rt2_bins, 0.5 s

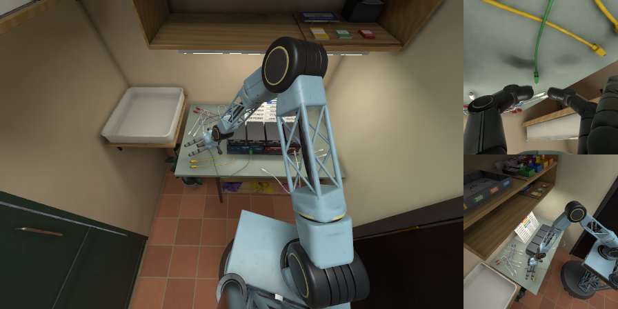R 573 562 59, 21 53 -82, -77 61 19, 24, tips 0 -25 158, 30 124 158, 0 22 160, -30 125 157. Base. Camera 8 224 896, 53 16 -83, 28 -96 0

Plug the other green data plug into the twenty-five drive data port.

0 142 146 109 128 129 119 215 128 128 128 128 128 128 128 128 128 128 128 128 128 128 128
